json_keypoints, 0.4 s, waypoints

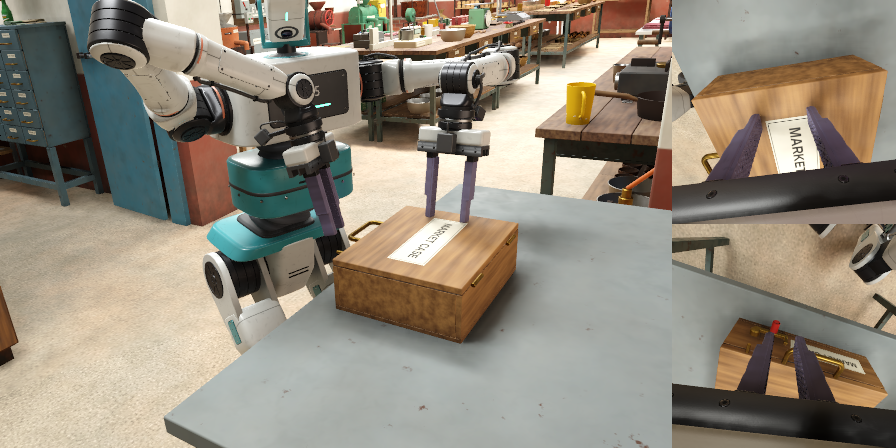R 335 -97 124, 22 10 -97, -50 86 -2, 27. L 431 113 115, 7 -18 -98, 94 34 0, 61. Base. Camera 1154 -670 538, -75 53 -38, 60 80 -6
{"right": {"points": [309.1, -109.3, 240.0, 346.7, -117.0, 123.9, 323.2, -76.6, 123.1]}, "left": {"points": [422.8, 134.3, 232.7, 468.6, 126.4, 115.0, 392.9, 99.0, 114.9]}, "base": [0.0, 0.0, 0.000]}

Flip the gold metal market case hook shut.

{"right": {"points": [319.4, -115.3, 183.7, 356.9, -126.3, 67.8, 340.4, -82.6, 67.8]}, "left": {"points": [422.7, 133.5, 226.6, 468.9, 125.4, 109.1, 393.3, 97.8, 108.8]}, "base": [0.1, 0.0, 0.000]}
